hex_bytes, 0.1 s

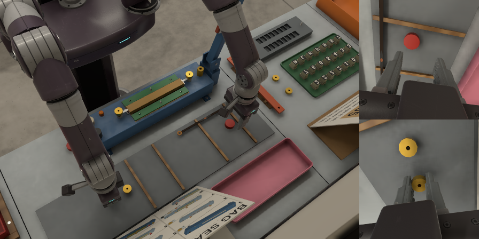R -155 939 297, 0 100 0, 47 0 -88, 23. L 216 894 543, -1 100 1, 57 1 -82, 52. Base. Camera 973, 4 86 51, 100 -5 0

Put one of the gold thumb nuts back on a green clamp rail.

8287DF6E27FE7FF64FFE5800800800800800800738800800800
